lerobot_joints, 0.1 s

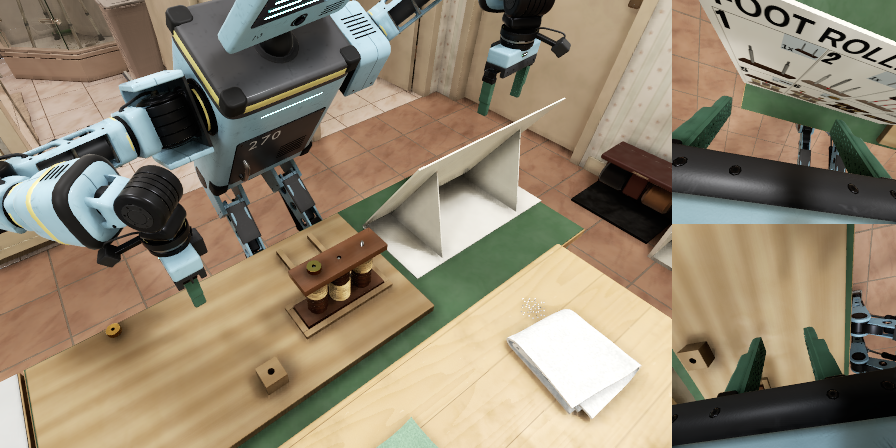R joints 142 80 -96 122 -80 99 -46, 407 -389 128, 0 1 -100, -100 3 0, 44. L joints 3 131 41 99 125 -89 33, 483 343 252, 0 0 -100, 0 -100 0, 110. Torso joints 324. Base. Camera 900 -457 702, -56 44 -71, 64 77 -2
{"right_j1.pos": 141.8, "right_j2.pos": 79.5, "right_j3.pos": -96.2, "right_j4.pos": 121.6, "right_j5.pos": -80.1, "right_j6.pos": 98.7, "right_j7.pos": -45.6, "right_grip.pos": 40, "left_j1.pos": 3.4, "left_j2.pos": 131.1, "left_j3.pos": 41.1, "left_j4.pos": 98.9, "left_j5.pos": 125.4, "left_j6.pos": -88.6, "left_j7.pos": 32.9, "left_grip.pos": 100, "t1.pos": 324.1, "forward.pos": 0.0, "left.pos": 0.0, "turn_left.pos": 0.0}

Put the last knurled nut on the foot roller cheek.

{"right_j1.pos": 140.2, "right_j2.pos": 86.5, "right_j3.pos": -95.8, "right_j4.pos": 123.1, "right_j5.pos": -82.5, "right_j6.pos": 99.5, "right_j7.pos": -60.6, "right_grip.pos": 40, "left_j1.pos": 3.4, "left_j2.pos": 131.1, "left_j3.pos": 41.1, "left_j4.pos": 98.9, "left_j5.pos": 125.3, "left_j6.pos": -88.6, "left_j7.pos": 32.9, "left_grip.pos": 100, "t1.pos": 324.1, "forward.pos": -0.2, "left.pos": -0.2, "turn_left.pos": 0.0}
